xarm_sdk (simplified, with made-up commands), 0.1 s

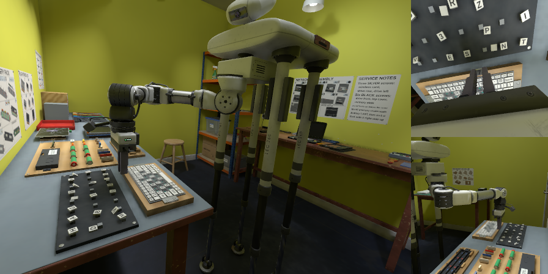R 675 18 47, 1 0 -100, 2 -100 0, 14. Base. Camera 803 602 284, -59 -78 -21, -81 59 8
arm.set_servo_cartesian([674.5, 18.4, 47.2, 179.8, -0.5, 0.9])
arm.set_gripper_position(105)
base.move(0.0, 0.0, 0.0)

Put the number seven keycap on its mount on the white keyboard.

arm.set_servo_cartesian([638.1, 45.9, 40.2, 180.0, 0.3, 0.3])
arm.set_gripper_position(67)
base.move(-0.1, -0.1, 0.0)
